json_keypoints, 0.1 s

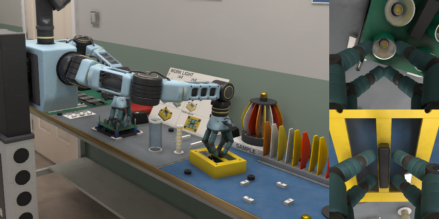R 438 -538 63, -1 0 -100, -98 22 1, 19, tips 19 -17 131, 19 17 131, -19 18 131, -19 -18 131. L 359 -47 51, 0 0 -100, 94 35 0, 22, tips 19 19 131, 19 -19 131, -19 -6 127, -19 6 127. Base. Camera -649 -1520 604, 63 74 -26, 77 -64 2
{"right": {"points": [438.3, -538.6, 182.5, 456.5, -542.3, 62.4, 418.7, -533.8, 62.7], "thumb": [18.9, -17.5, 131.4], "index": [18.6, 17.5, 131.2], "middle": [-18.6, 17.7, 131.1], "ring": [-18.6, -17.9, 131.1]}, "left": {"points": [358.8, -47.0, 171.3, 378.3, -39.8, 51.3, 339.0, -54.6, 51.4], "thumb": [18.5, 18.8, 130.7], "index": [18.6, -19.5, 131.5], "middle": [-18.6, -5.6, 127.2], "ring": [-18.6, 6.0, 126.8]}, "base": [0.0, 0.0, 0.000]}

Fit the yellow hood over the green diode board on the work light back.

{"right": {"points": [437.9, -538.2, 182.3, 455.3, -542.0, 62.2, 419.6, -533.9, 62.4], "thumb": [18.9, -14.6, 131.4], "index": [18.6, 15.2, 131.3], "middle": [-18.6, 15.5, 131.2], "ring": [-18.6, -15.4, 131.1]}, "left": {"points": [359.0, -47.0, 170.5, 371.8, -42.3, 50.5, 346.1, -52.0, 50.5], "thumb": [18.5, 8.4, 127.3], "index": [18.6, -2.6, 125.4], "middle": [-18.6, 0.4, 124.3], "ring": [-18.6, 0.2, 123.8]}, "base": [0.0, -0.1, 0.000]}
